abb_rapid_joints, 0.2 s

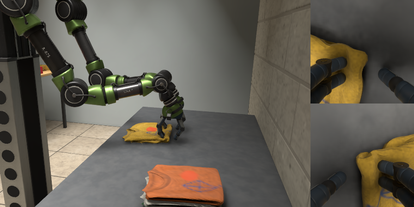R joints -19 21 79 -11 -68 -156, 615 -47 829, -11 4 -99, -99 5 11, 41, tips 0 -30 146, 12 28 147, -12 28 147. L joints -16 20 81 -10 -68 -159, 618 77 830, -10 -4 -99, 99 5 -10, 41, tips 0 30 146, 12 -28 147, -12 -29 147. Torso joints 633. Base. Camera 677 -1136 1268, -11 96 -26, 99 12 1
T_ROB_R: MoveAbsJ [-19.2,21.2,78.6,-11.4,-68.0,-156.0], vmax, fine, tool0;
T_ROB_R: g_MoveTo 40.8;
T_ROB_R: Set_thumb [0.0,-29.6,145.7];
T_ROB_R: Set_index [11.5,28.4,146.6];
T_ROB_R: Set_middle [-11.5,28.3,146.9];
T_ROB_L: MoveAbsJ [-15.9,19.9,80.6,-9.8,-67.7,-159.2], vmax, fine, tool0;
T_ROB_L: g_MoveTo 41.0;
T_ROB_L: Set_thumb [0.0,29.8,145.5];
T_ROB_L: Set_index [11.5,-28.1,146.7];
T_ROB_L: Set_middle [-11.5,-28.6,146.7];
Set_torso [632.8];
Set_base [0.0,0.0,0.0];

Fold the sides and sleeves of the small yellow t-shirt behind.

T_ROB_R: MoveAbsJ [-19.3,20.8,79.1,-12.2,-66.9,-155.6], vmax, fine, tool0;
T_ROB_R: g_MoveTo 46.3;
T_ROB_R: Set_thumb [0.0,-32.3,145.7];
T_ROB_R: Set_index [11.5,31.3,146.5];
T_ROB_R: Set_middle [-11.5,30.9,146.8];
T_ROB_L: MoveAbsJ [-16.0,19.4,81.1,-10.6,-66.3,-158.8], vmax, fine, tool0;
T_ROB_L: g_MoveTo 45.5;
T_ROB_L: Set_thumb [0.0,32.1,145.5];
T_ROB_L: Set_index [11.5,-30.6,146.6];
T_ROB_L: Set_middle [-11.5,-31.6,146.7];
Set_base [-0.1,-0.2,0.0];
